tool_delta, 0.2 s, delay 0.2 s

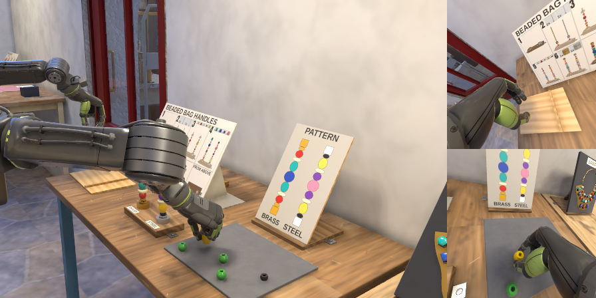R -33 503 976, -1 95 30, 100 1 1, 9, tips 15 29 124, 15 62 126, 7 45 63, -10 42 57, -22 41 52. L -438 340 1439, 1 100 0, -60 1 -80, 25, tips 15 -27 125, 23 -67 125, 6 -66 126, -10 -40 66, -21 -39 60. Base. Camera 547, 0 27 96, 100 -2 0

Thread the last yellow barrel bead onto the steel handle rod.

R540469448500500500491t501509498i502491497m500500500r500501499l500500500 L500500499500500500501t500500500i500500500m500499499r500500500l501500499 B500500500
